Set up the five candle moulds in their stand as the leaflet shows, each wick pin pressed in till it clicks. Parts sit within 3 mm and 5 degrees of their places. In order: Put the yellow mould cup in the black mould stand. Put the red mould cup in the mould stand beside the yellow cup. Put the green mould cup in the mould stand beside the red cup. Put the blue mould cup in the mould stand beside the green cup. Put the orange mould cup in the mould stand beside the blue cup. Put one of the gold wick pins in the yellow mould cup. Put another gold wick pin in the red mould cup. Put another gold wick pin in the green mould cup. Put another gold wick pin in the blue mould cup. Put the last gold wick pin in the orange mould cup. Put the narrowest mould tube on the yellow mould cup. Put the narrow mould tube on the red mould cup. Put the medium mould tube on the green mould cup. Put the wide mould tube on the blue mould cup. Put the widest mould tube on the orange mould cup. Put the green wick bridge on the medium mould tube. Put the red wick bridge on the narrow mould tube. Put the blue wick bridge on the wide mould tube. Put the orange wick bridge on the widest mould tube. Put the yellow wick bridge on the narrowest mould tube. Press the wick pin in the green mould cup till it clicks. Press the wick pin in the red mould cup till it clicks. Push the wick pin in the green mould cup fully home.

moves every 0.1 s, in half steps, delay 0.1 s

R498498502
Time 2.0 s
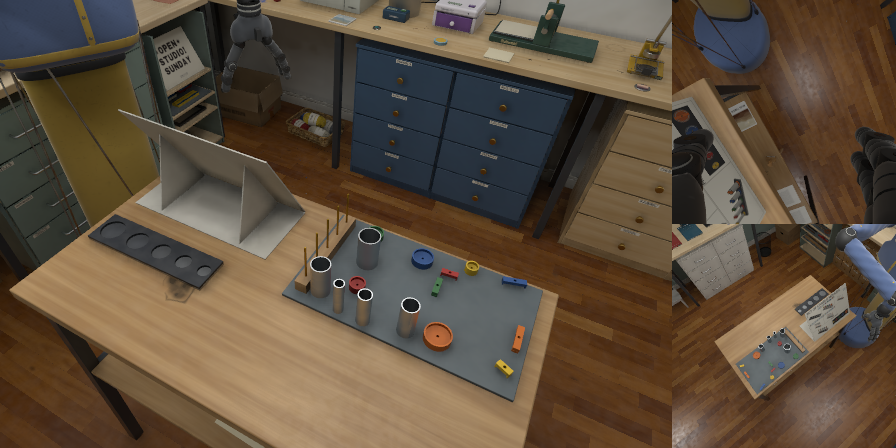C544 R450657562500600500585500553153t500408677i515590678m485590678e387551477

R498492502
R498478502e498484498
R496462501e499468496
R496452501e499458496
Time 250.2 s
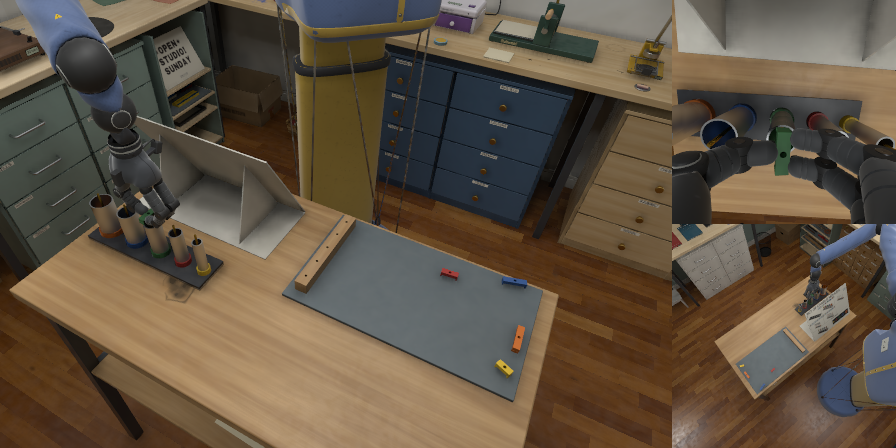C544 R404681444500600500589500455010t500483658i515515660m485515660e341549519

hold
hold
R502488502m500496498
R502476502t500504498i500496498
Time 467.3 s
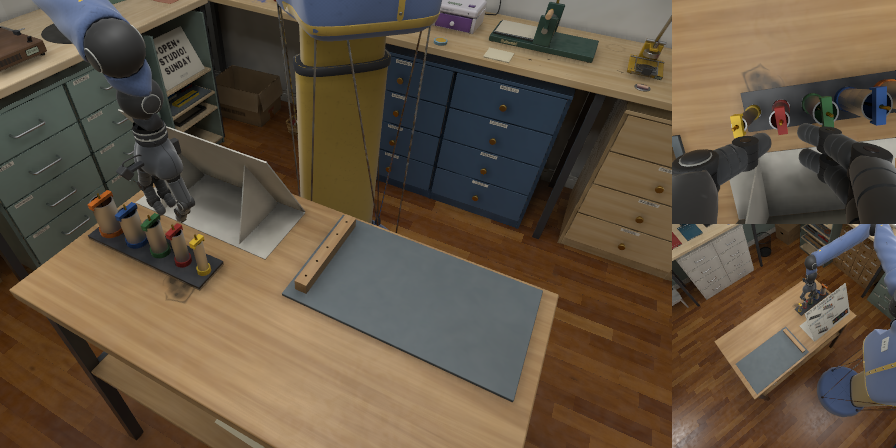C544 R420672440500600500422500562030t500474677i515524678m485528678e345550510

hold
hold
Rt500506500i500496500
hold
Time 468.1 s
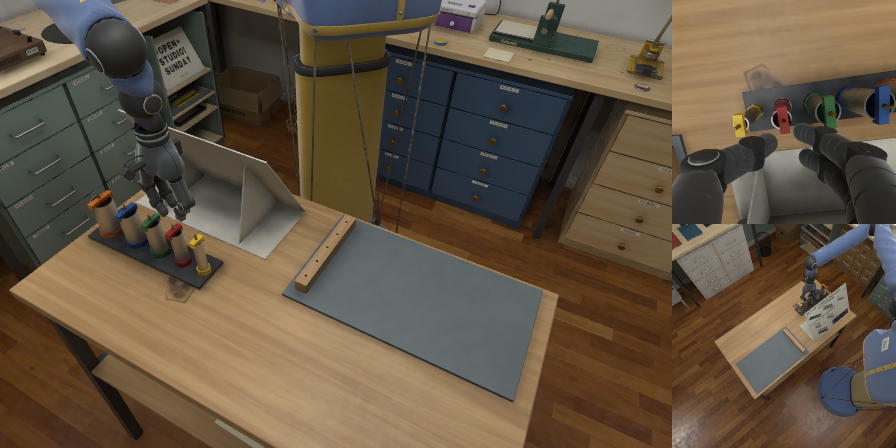C544 R420672440500600500422500562019t500482677i515519678m485528678e345550509

hold
hold
hold
R502508502
R502520502
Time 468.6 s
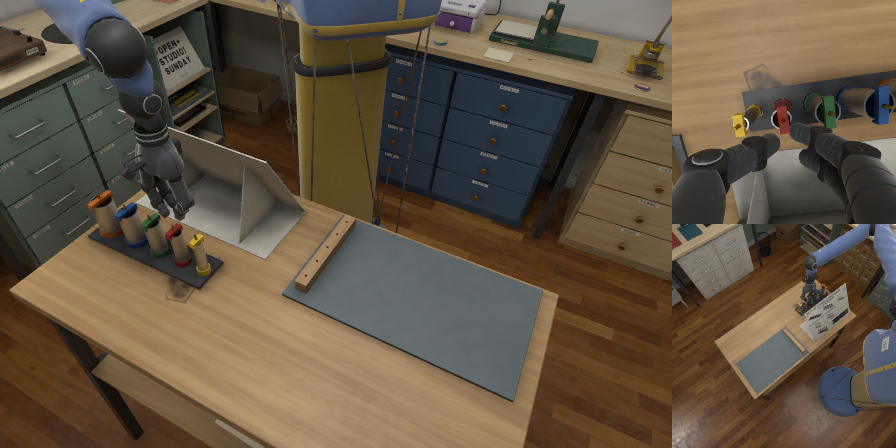C544 R420672440500600500422500562015t500484677i515515678m485528678e345550509

R502524502
R502522502
R501514504
R501508504
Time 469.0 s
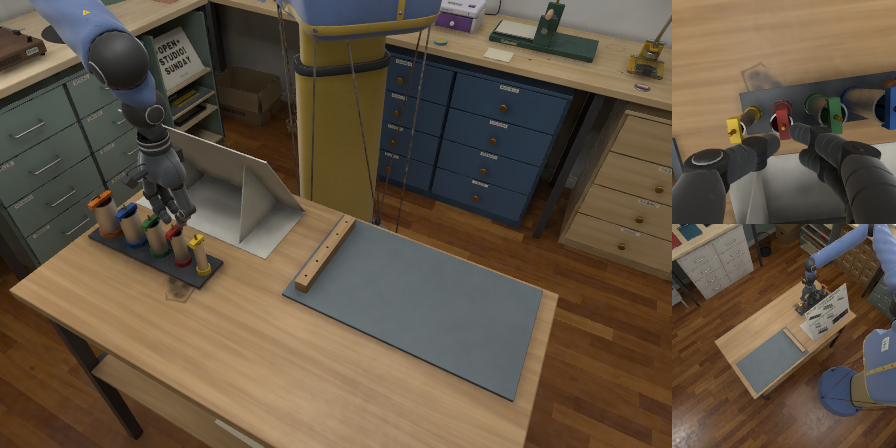C544 R420677440500600500421500562015t500484677i515515678m485528678e346552508

hold
hold
hold
R504496499
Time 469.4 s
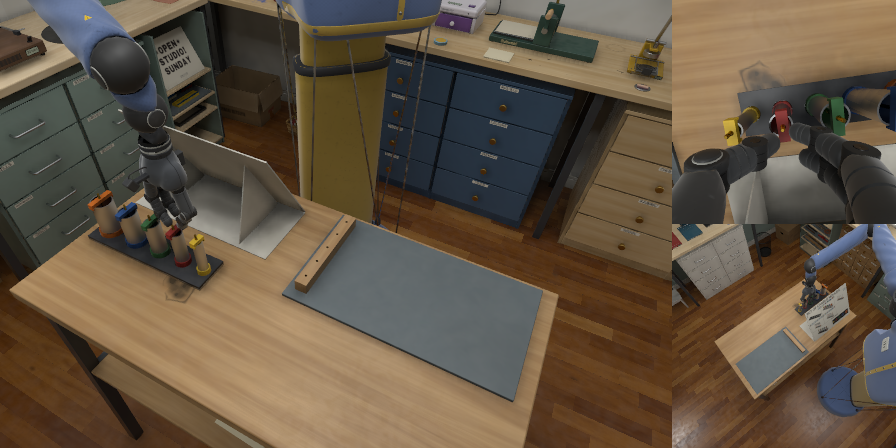C544 R420679440500600500422500562015t500484677i515515678m485528678e346552508

R508496497
R508496497
R506496497
hold
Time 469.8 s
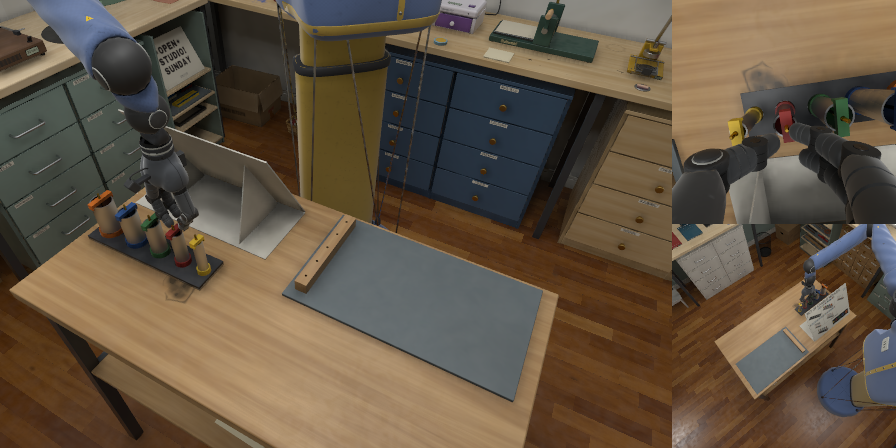C544 R421679439500600500422500562015t500484677i515515678m485528678e347552507

hold
R499494506
R497490508
R497480508
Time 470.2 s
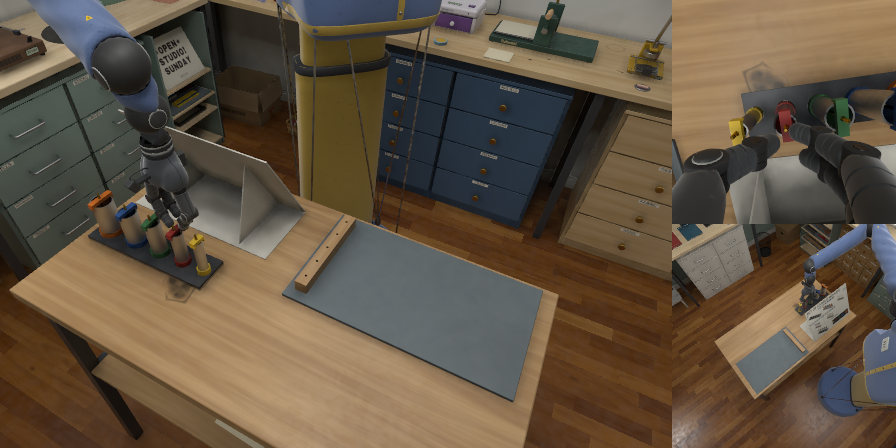C544 R421678439500600500422500562015t500484677i515515678m485528678e347552506

R499472506
R499462506
R499460506
R499474506
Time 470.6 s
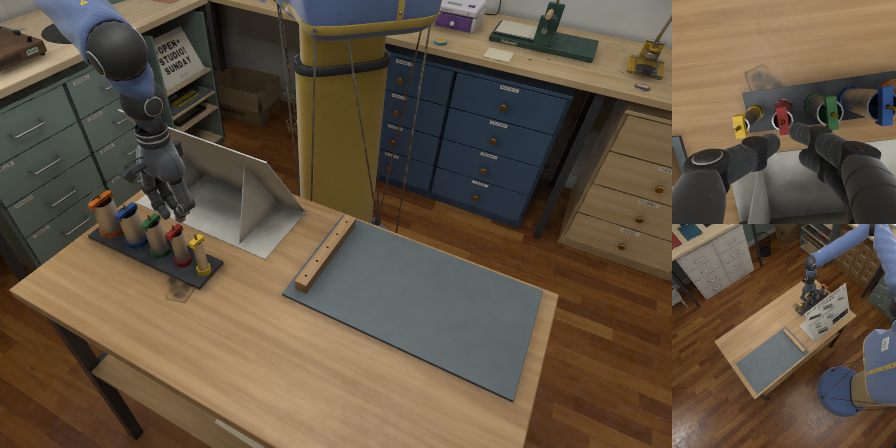C544 R420672440500600500422500562015t500484677i515515678m485528678e345551509

hold
hold
hold
hold
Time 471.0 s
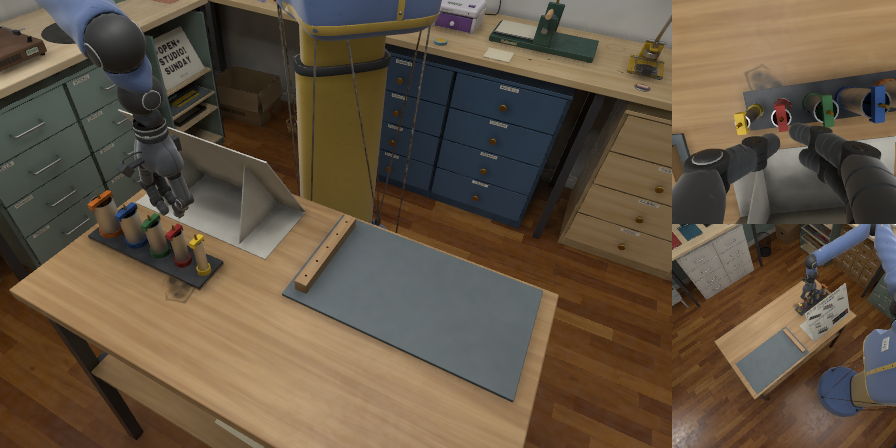C544 R420670440500600500422500562015t500484677i515515678m485528678e345550510

hold
hold
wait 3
Re499508504
hold
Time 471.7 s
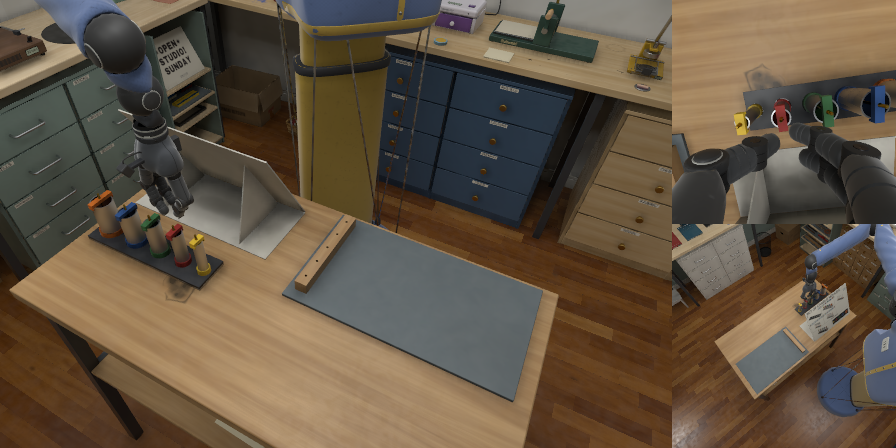C544 R420670440500600500422500562015t500484677i515515678m485528678e345550510

hold
hold
Re500512502
hold
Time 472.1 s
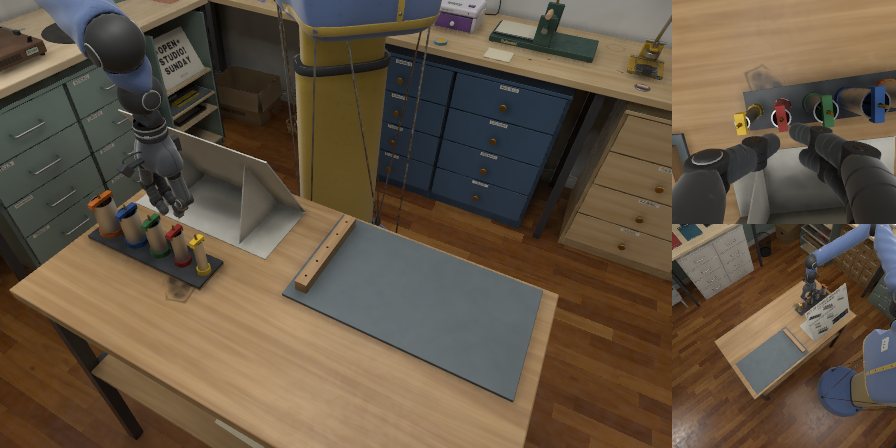C544 R420670440500600500422500562015t500484677i515515678m485528678e345551510

R502496502
hold
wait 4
R502476502t500475494i500527492m500513493
R499452504t500473492
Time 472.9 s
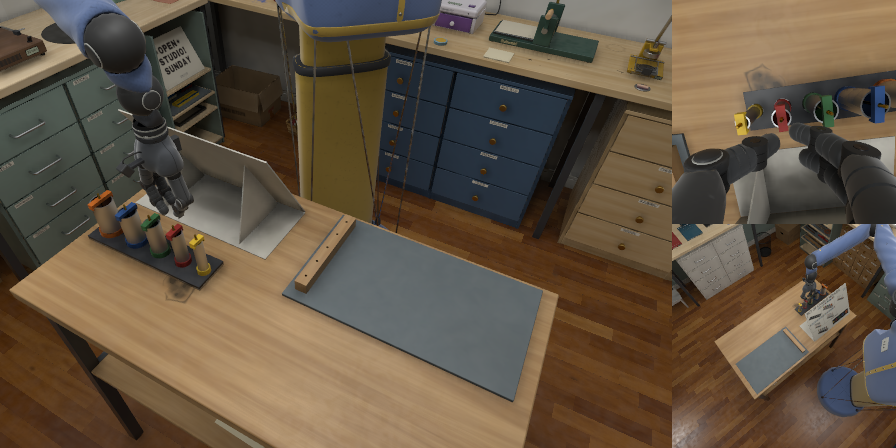C544 R420670440500600500422500562015t500484677i515515678m485528678e345551510

R493432507t500477493m500511493
R488422512t500491497i500512500m500507500
R488444511t500500501i500500499m500499498
R493470507t500499499i500500498m500500498
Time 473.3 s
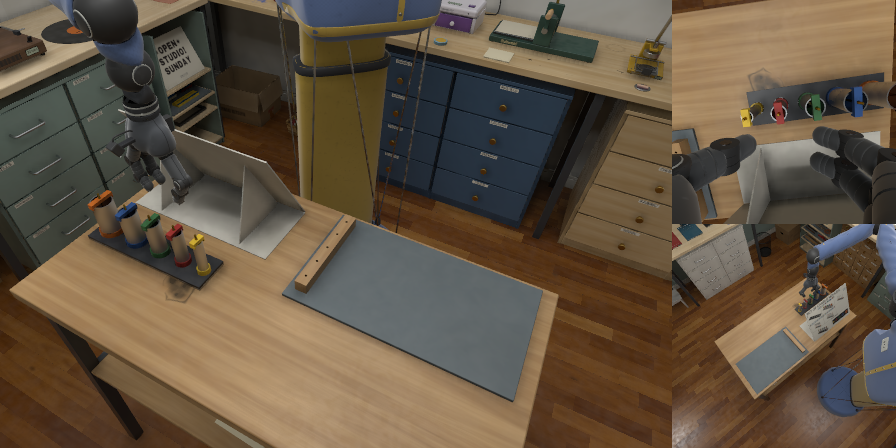C544 R418657441500600499422501562060t500458670i515541671m485541671e343548515

R495484503t500501500i500498499m500498499
R495486505t500505498i500496499m500496499
R495484507t500500498i500501499m500501499
R497482508i500501499m500501499
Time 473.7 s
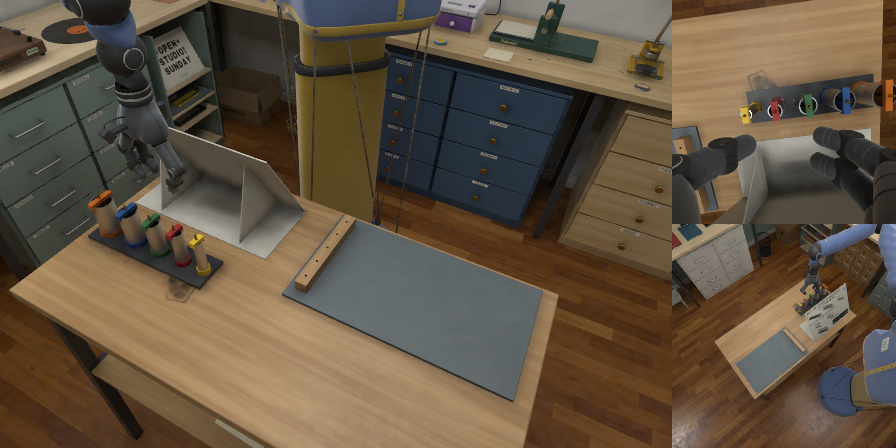C544 R416652442500600500422500562057t500460669i515539670m485539670e342547517

R497482506
R495484505t500498500
R495484505m500501500
R495484505
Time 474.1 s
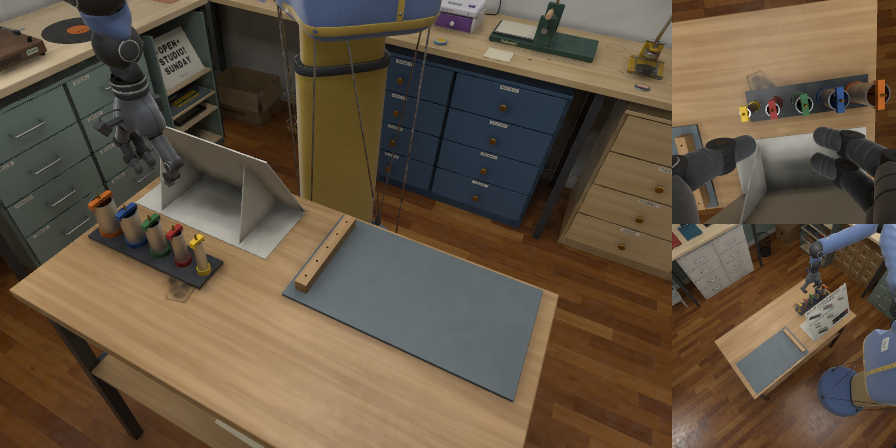C544 R415649443500600500422500562059t500459667i515540669m485540669e341546518

R495484507
R495484507e494490513
R495486505e496488512
R497488506e495494509
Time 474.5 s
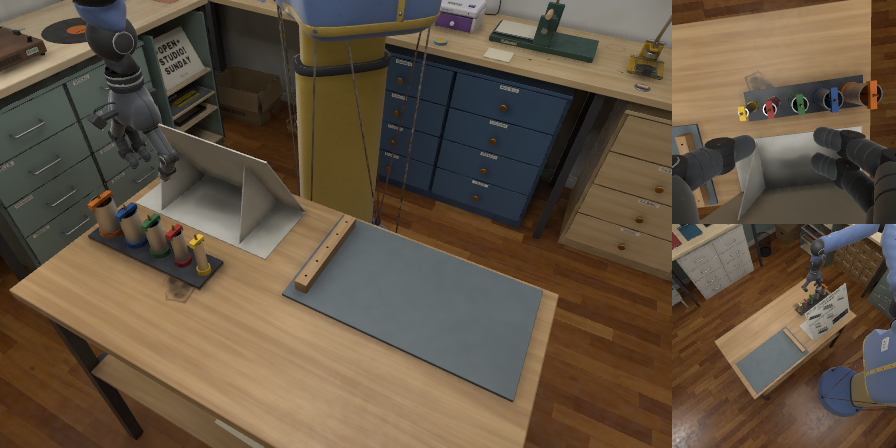C544 R413646444500600500422500562060t500458668i515540669m485540669e340545521

R497490506e495500509
R497488506e495498509
R495486505e495496509
R495486505e494494511
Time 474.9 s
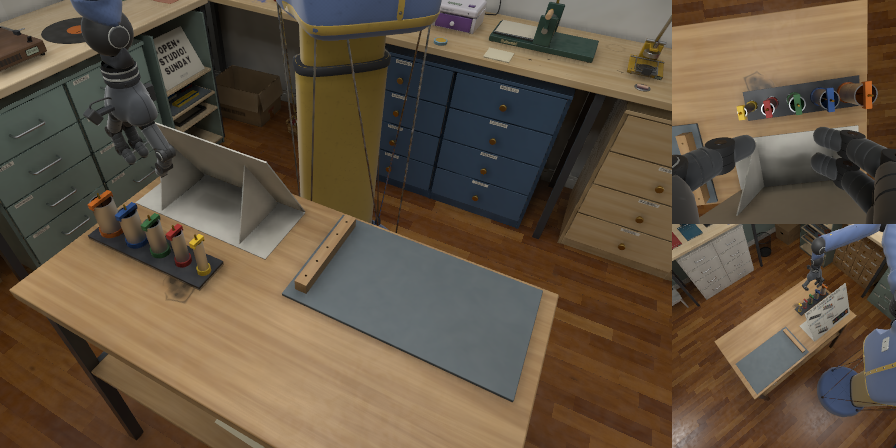C544 R412644444500600500422500562060t500458668i515540669m485540669e340544522

R497488506
R499492506
hold
hold
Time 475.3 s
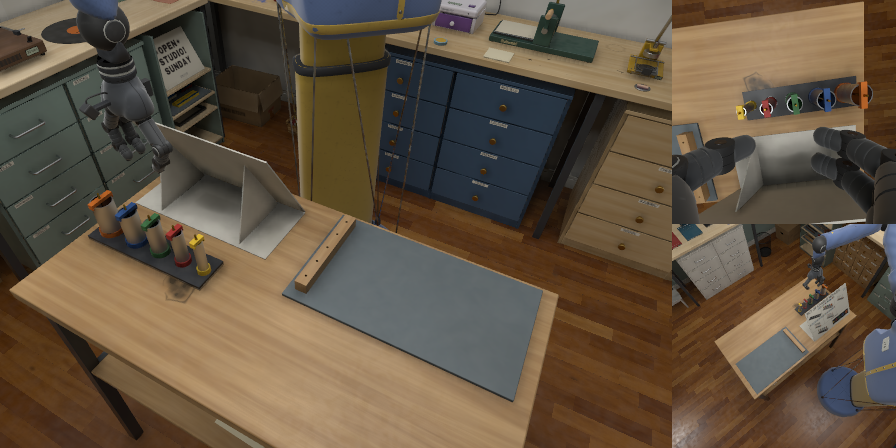C544 R411642445500600500422501562060t500458668i515540669m485540669e339543523

hold
hold
hold
hold
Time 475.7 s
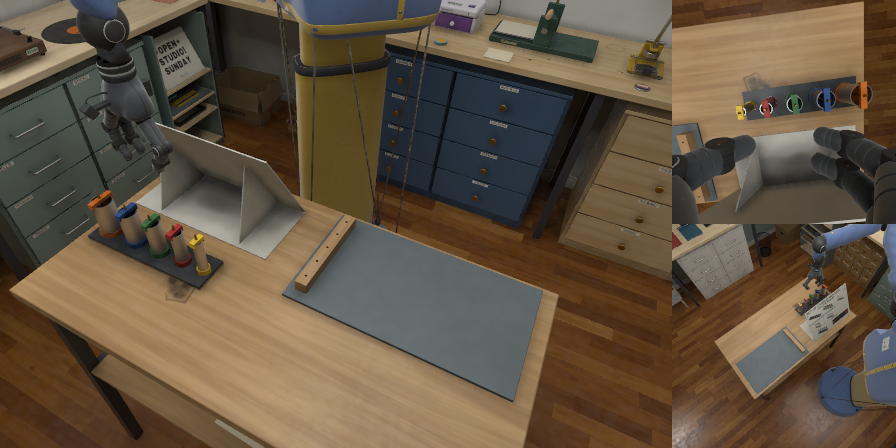C544 R411642445500600500422500562060t500458668i515540669m485540669e339543523

hold
hold
hold
hold
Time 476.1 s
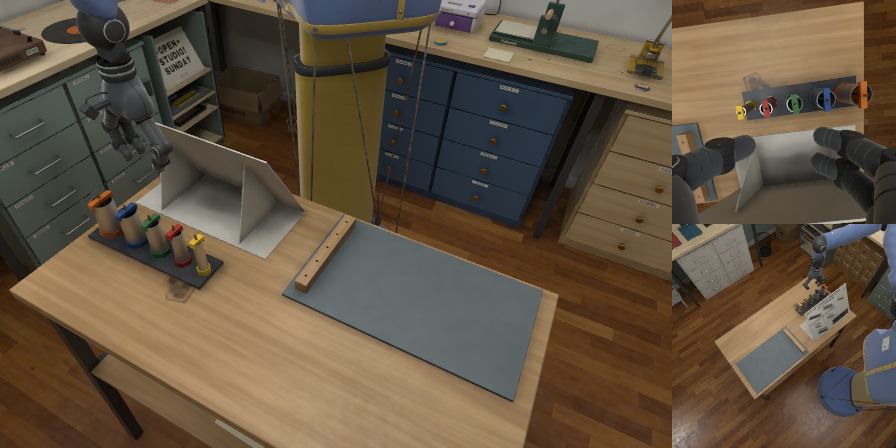C544 R411642445500600500422500562060t500458668i515540669m485540669e339543523

done
